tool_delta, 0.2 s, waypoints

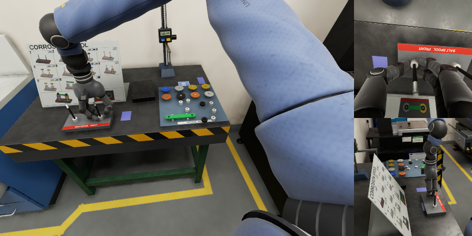R -345 486 530, 0 100 0, -99 0 -14, 14, tips 0 -20 176, 15 18 178, -15 16 178. Base. Camera 530, 0 69 72, 100 0 0

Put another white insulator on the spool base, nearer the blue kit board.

R500500484500500500505t500496500i500503500m500505500 B500500500
